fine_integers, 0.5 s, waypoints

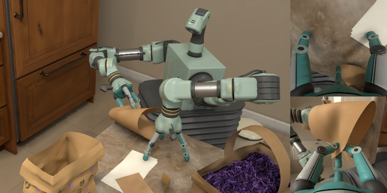R 337 195 956, -29 89 -35, -17 -40 -90, 0, tips 0 -5 148, 1 5 144, -8 5 147. L 281 422 924, -1 3 -100, 94 34 0, 142, tips 0 82 147, 72 -41 147, -71 -41 146. Camera 708 1365 1711, -29 -82 -49, -96 27 11
33667,19493,95630,-19453,-207,4046,0,0,-479,14761,77,532,14412,-824,468,14694,28088,42194,92435,-17928,-25523,-316,14210,0,8215,14673,7150,-4131,14700,-7099,-4114,14631

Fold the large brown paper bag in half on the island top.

31008,18570,94168,-20181,-1602,2680,4693,0,2831,12196,-2832,-1626,11274,2909,-1649,11056,28060,42372,92085,-17874,-25390,-657,13368,0,8201,14679,7146,-4121,14706,-6084,-3648,14998
